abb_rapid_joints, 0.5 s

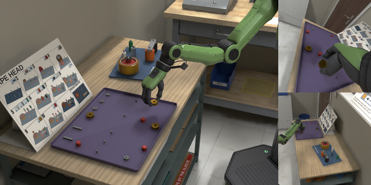R joints 45 -10 64 -73 -12, 698 -39 65, 0 0 -100, 96 29 0, 24, tips 15 26 124, 24 66 125, 6 64 125, -10 42 56. Torso joints 687. Base. Camera 1157 1148 918, -27 -80 -54, -94 33 -2
MoveAbsJ [44.9,-10.2,64.2,-73.3,-12.2], vmax, fine, tool0;
g_MoveTo 24.1;
Set_thumb [14.7,26.1,123.8];
Set_index [23.9,66.5,125.3];
Set_middle [6.3,64.1,125.1];
Set_ring [-9.8,42.2,56.4];
Set_torso [687.5];
Set_base [0.0,0.0,0.0];

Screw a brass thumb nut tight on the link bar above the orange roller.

MoveAbsJ [43.4,-2.1,80.6,-86.9,-2.6], vmax, fine, tool0;
g_MoveTo 9.5;
Set_thumb [15.9,38.7,120.5];
Set_index [22.8,59.1,123.4];
Set_middle [6.1,58.7,122.6];
Set_ring [-9.8,41.9,56.5];
